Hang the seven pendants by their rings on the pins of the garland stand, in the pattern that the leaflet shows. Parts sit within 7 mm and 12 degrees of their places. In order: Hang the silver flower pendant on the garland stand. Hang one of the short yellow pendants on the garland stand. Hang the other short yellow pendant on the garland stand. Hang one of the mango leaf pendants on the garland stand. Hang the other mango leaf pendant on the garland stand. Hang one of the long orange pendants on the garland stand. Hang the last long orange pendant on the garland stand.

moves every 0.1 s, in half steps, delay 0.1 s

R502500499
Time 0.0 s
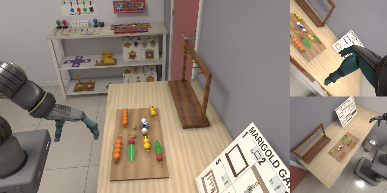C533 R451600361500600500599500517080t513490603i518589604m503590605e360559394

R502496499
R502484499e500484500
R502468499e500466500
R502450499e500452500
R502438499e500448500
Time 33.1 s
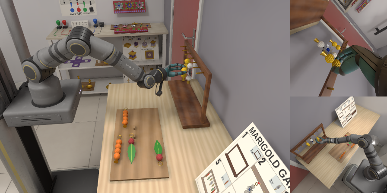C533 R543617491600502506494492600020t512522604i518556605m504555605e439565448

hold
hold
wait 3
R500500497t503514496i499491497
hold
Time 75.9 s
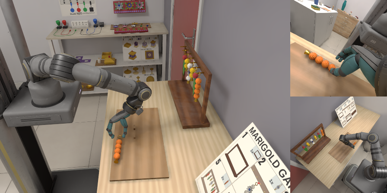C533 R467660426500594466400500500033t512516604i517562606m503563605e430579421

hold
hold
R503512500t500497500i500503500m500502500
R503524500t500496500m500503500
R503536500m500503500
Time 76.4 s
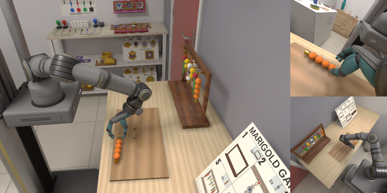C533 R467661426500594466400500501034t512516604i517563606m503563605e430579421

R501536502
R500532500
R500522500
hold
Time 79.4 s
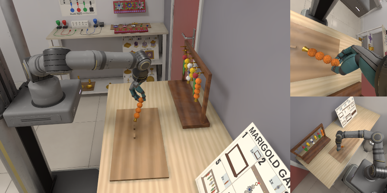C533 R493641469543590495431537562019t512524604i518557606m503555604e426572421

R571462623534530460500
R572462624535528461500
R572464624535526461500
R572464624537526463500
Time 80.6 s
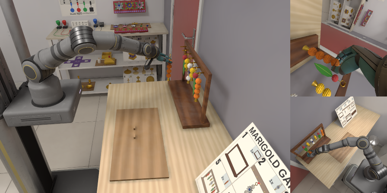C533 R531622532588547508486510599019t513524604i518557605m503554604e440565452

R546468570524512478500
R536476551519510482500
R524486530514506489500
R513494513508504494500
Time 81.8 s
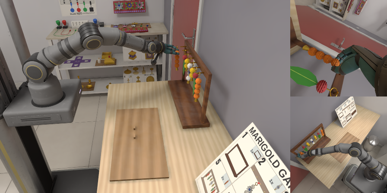C533 R542616546592539507494495600019t513524604i518557605m503554604e443568472

R537498498
R532500498
R523504497
R515506496
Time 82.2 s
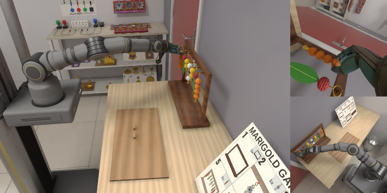C533 R548616546591542507495495600019t513524604i518557605m504555604e448579468

R506506498
hold
hold
hold
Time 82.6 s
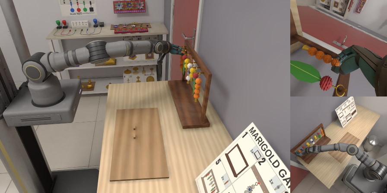C533 R549617546591541507495495600019t513524604i518557605m504555604e449583468

Rt502511497i500491498m500499500
R499500498t501504499i500497499
Rt500499500i500501500m500501500
Rt500499500
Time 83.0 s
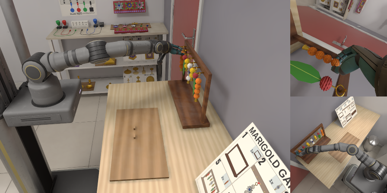C533 R549617546591541507495495600021t513523604i518558606m504555605e449583468

R502500499t500498500i500502500m500502500
Rt500498500i500502500m500503500
Rt500495500i500505500m500506500
Ri500503500
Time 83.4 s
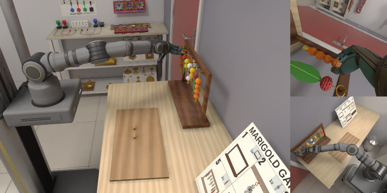C533 R549617546591541507495495600025t512521604i518560606m504558605e449584468

hold
hold
hold
hold
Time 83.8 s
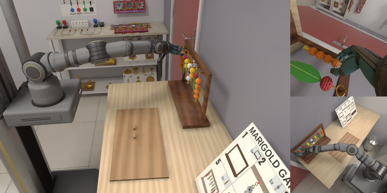C533 R549617546591541507495495600033t512517604i518563606m504562605e449584468

R496498498
R490496498
R482490499m500500501
R472486497
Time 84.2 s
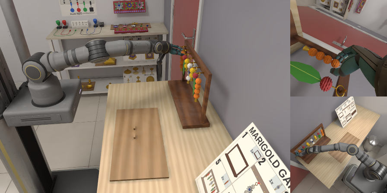C533 R549617546591541507495495600033t512517604i518563606m504562605e448582468

R457482488501500502500
R445482473503500503500
R435490442504500505500
R431500417503500507500
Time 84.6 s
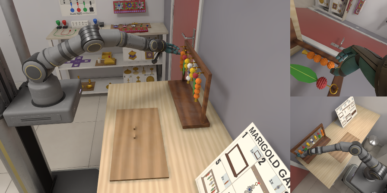C533 R541614544591542508494494600033t512517604i518563606m504562606e444569469

R428506401
R429504403498500501500
R437500415497500497500
R446498430496500495500
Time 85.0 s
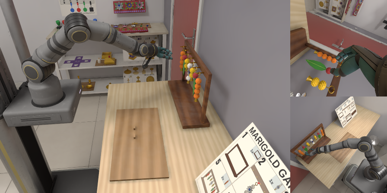C533 R529615527590543508495493600033t512517604i518563606m504562606e435556459

R463496450
R475498469497500497500
R487500484
hold
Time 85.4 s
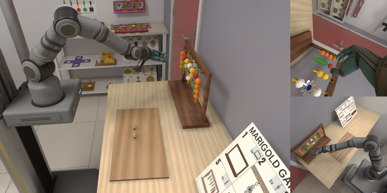C533 R522614519591541507495494600033t512517604i518563606m504562606e428549455

hold
hold
hold
hold
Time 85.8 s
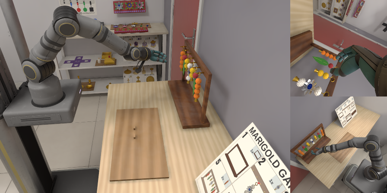C533 R522615518591541507495495600033t512517604i518563606m504562606e428549455

hold
hold
hold
hold
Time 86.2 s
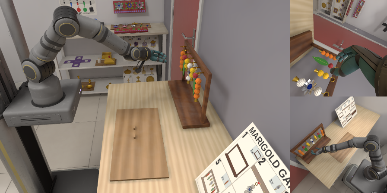C533 R522615519591541507495495600033t512517604i518563606m504562606e428549455

done
